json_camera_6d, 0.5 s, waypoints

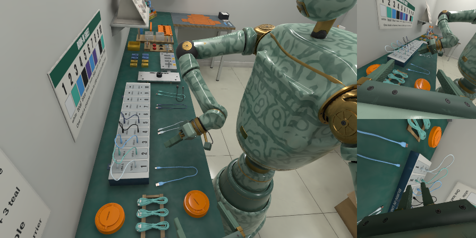R -37 98 763, -83 51 22, -31 -10 -94, 23. L 53 239 479, -38 -48 79, 93 -18 33, 110. Base. Camera 717, 9 -74 -66
{"right": {"position": [-0.037, 0.098, 0.763], "rotation": [0.461, 0.852, -0.247, -0.314, -0.104, -0.944], "gripper": 0.023}, "left": {"position": [0.053, 0.239, 0.479], "rotation": [0.017, -0.861, -0.508, 0.926, -0.177, 0.332], "gripper": 0.110}, "base": [0.000, 0.000, 0.000]}

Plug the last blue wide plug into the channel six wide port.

{"right": {"position": [-0.026, 0.163, 0.739], "rotation": [0.530, 0.719, 0.450, 0.134, 0.453, -0.881], "gripper": 0.023}, "left": {"position": [0.054, 0.238, 0.479], "rotation": [0.018, -0.861, -0.508, 0.926, -0.177, 0.333], "gripper": 0.110}, "base": [0.000, 0.000, 0.000]}
